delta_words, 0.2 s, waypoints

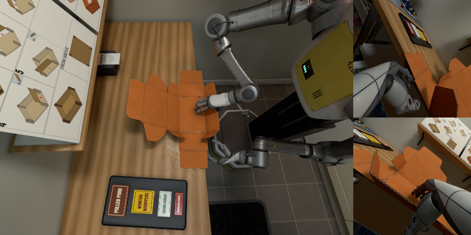R 188 800 331, -21 98 0, -98 -21 -1, 103, tips 9 -8 134, 25 110 135, 7 111 135, -11 111 131. L 194 822 148, -66 17 73, 61 -43 66, 41, tips 14 -22 135, 25 -79 135, 6 -79 135, -11 -80 131. Base. Camera 814, 3 94 34, 100 -3 0

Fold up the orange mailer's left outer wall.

R left 4 down 15 tipaway 0 close 1t500500500i500500500m500500500r500500500 L right 0t500500500i500501500m500501500r500500500 B500500500
